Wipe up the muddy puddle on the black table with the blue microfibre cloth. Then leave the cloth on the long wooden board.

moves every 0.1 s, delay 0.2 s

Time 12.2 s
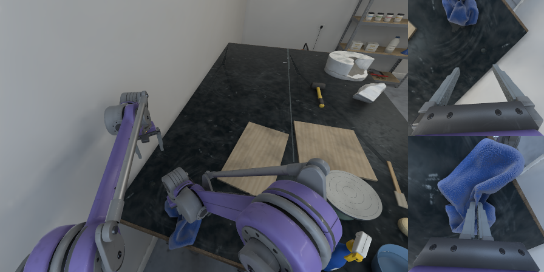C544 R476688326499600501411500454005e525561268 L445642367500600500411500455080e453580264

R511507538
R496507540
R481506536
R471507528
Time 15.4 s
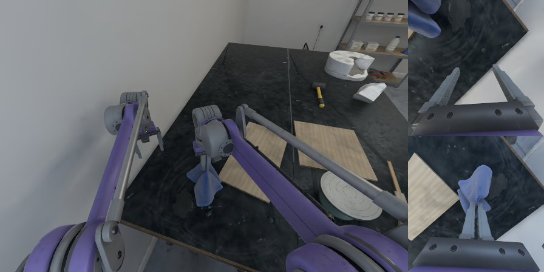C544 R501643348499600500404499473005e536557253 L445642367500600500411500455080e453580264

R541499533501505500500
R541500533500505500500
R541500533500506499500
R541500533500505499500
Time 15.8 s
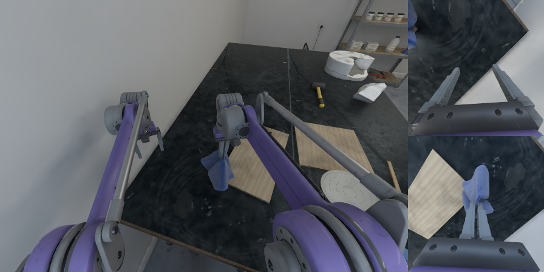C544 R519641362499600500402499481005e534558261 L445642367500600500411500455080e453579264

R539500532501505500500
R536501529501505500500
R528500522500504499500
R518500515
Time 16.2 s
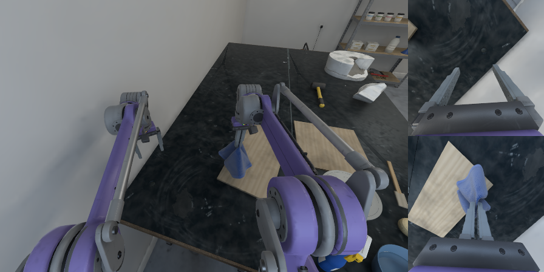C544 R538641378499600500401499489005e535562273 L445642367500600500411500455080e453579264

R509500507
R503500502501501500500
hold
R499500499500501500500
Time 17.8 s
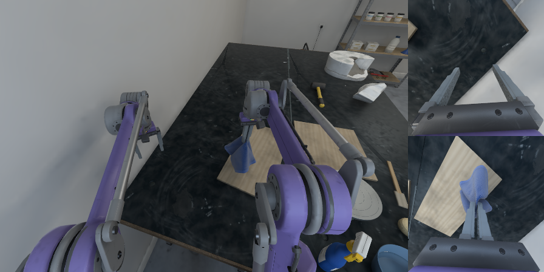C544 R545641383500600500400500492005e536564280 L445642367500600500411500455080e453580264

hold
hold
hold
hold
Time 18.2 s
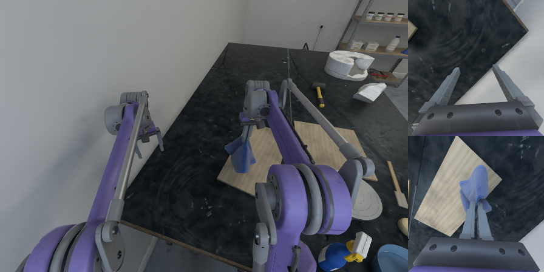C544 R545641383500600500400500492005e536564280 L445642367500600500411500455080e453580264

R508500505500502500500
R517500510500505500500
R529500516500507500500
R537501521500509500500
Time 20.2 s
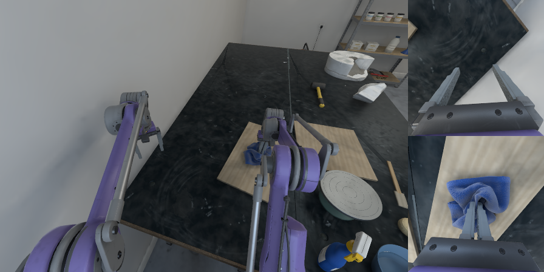C544 R576682400500600500401500517005e549583307 L445642367500600500411500455080e453580264

R500500500500500500540
R500499500500500500540
R500499500500500500540
R500497500500500500535
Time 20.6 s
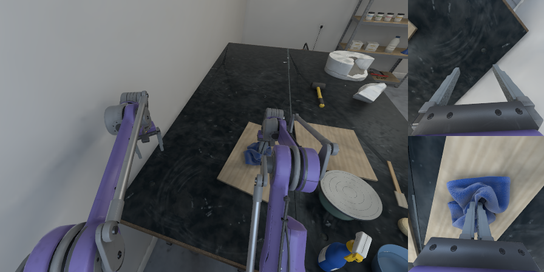C544 R576682400500600500401500517007e549583307 L445642367500600500411500455080e453580264

R500488500
R500478500500500500510
R500468499
R500461500500500500508
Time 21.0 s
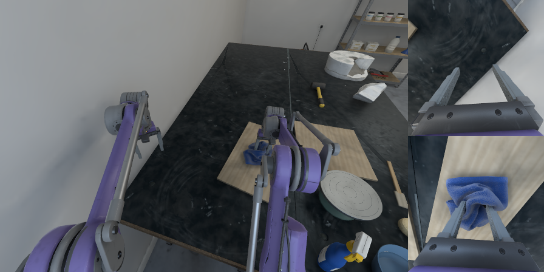C544 R576679400500600500401500517049e549582306 L445642367500600500411500455080e453580264

R500458500
R500456500500500500513
R500455500
R500456500500500500506
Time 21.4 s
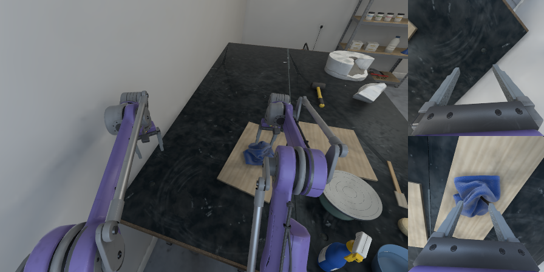C544 R576664400500600500401500517061e548578302 L445642367500600500411500455080e453580264

R500464500
R500475500
R500487500
hold
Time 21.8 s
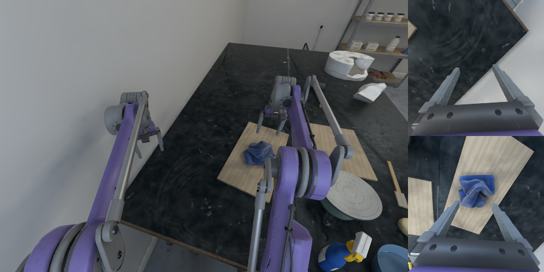C544 R576644400500600500401500517080e548576300 L445642367500600500411500455080e453580264

hold
hold
hold
hold
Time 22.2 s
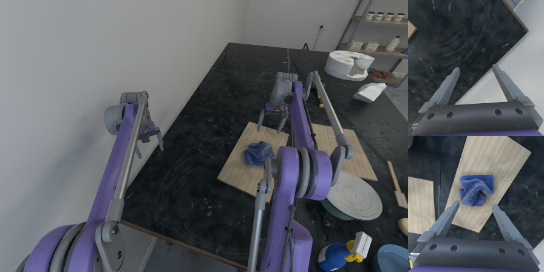C544 R576642400500600500401500517080e548576299 L445642367500600500411500455080e453580264

hold
hold
hold
hold
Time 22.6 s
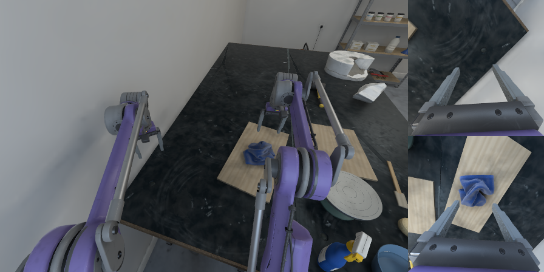C544 R576642400500600500401500517080e548576299 L445642367500600500411500455080e453580264

hold
hold
hold
hold
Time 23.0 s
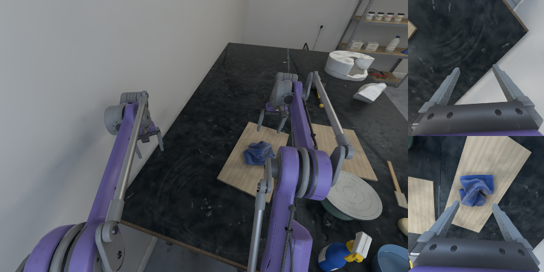C544 R576642400500600500401500517080e548576299 L445642367500600500411500455080e453580264

hold
hold
hold
hold
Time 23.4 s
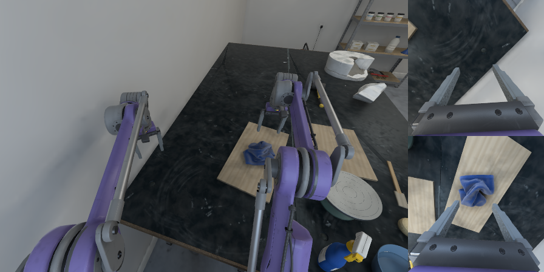C544 R576642400500600500401500517080e548576299 L445642367500600500411500455080e453580264

done
